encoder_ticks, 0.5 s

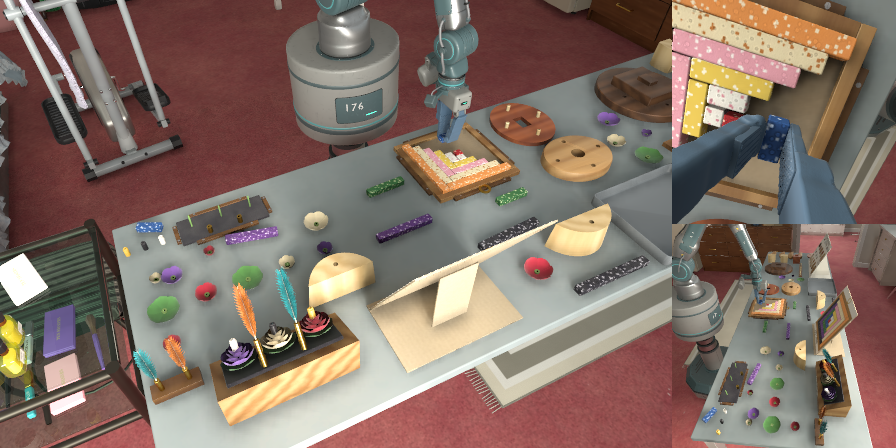R joints -23 32 129 -4 20 -73, 414 137 49, 1 0 -100, -99 -16 -1, 18. Torso joints 161. Base. Camera 1384 -395 860, -67 15 -73, 27 96 -5
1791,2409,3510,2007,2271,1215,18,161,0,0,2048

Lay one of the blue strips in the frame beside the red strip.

1799,2454,3506,2003,2231,1211,29,161,0,0,2048
